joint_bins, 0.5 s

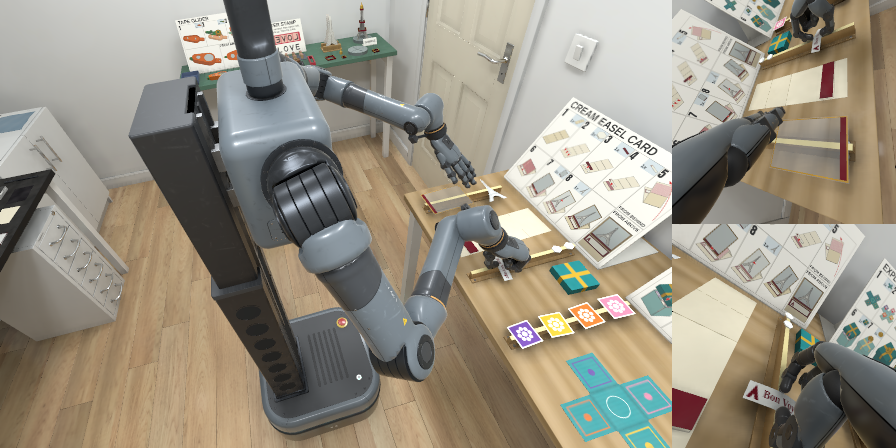R joints 14 32 -45 103 -3 -73 70, 550 -153 29, 2 -1 -100, 97 -26 3, 7, tips 17 28 108, 25 61 109, 6 44 67, -13 41 59. L joints 31 61 -50 113 54 -60 7, 533 192 89, -8 21 -97, -68 70 21, 29, tips 58 -103 74, 33 -143 96, 6 -155 100, -22 -144 97. Torso joints 716. Base. Camera 38 -568 778, 13 68 -72, 96 -26 -8

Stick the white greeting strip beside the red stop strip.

138 116 117 136 127 109 126 0 128 129 127 128 127 129 128 128 128 128 129 127 128 128 128 128 128 128 128 76 128 128 128 128 128 128 128 128 128 128 128 128 128 128 128 128
